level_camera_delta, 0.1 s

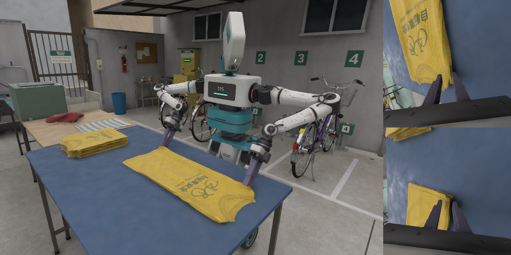R -168 531 1258, -40 82 -41, 58 57 57, 30. L 254 533 834, -40 82 -40, 58 57 58, 29. Base. Camera 567, 0 31 95, 100 -1 0

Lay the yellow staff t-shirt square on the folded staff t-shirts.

R508488509503501498508 L509489508502500498509 B500500500
